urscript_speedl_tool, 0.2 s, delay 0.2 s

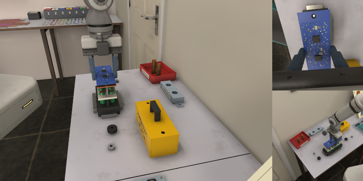R -101 253 559, -1 100 -1, 98 1 22, 55. Base. Camera 1182, 0 49 87, 100 1 0

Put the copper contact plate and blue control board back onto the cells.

speedl(in_tool([-0.003, -0.002, 0.020, 0.00, 0.00, 0.00]), a=5)
rq_move(149)
set_base([0.000, 0.000, 0.00])
